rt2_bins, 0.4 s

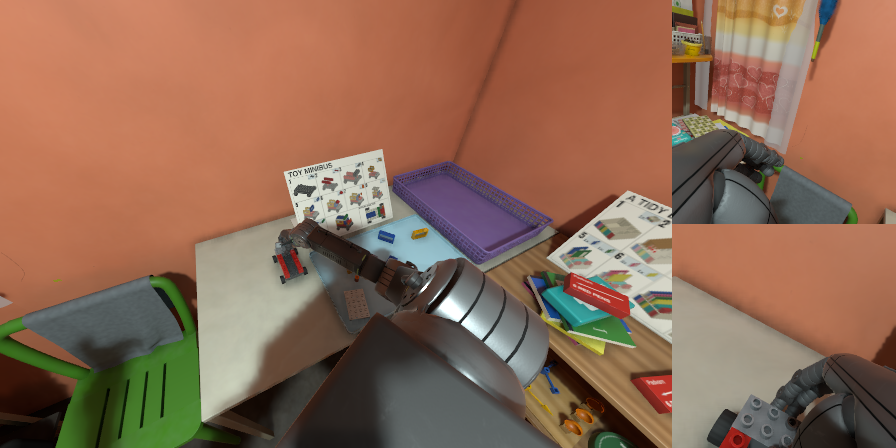R 588 -343 798, 18 24 -95, 90 -42 7, 25, tips 12 20 104, 21 58 105, 6 58 105, -9 36 47, -18 35 42. L 424 346 1200, 35 -72 -59, -90 -43 -1, 81, tips 13 10 103, 18 -89 104, 3 -89 105, -11 -90 102, -24 -88 86. Base. Head -50 44. Camera 101 -61 1428, 47 -55 -69, -76 -65 0

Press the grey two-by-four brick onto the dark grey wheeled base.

0 128 128 125 126 124 126 223 128 128 128 128 128 128 128 128 128 128 128 128 128 128 128 127 128 128 128 128 128 0 128 128 128 128 128 128 128 128 128 128 128 128 128 128 128 128 128 128 128 128
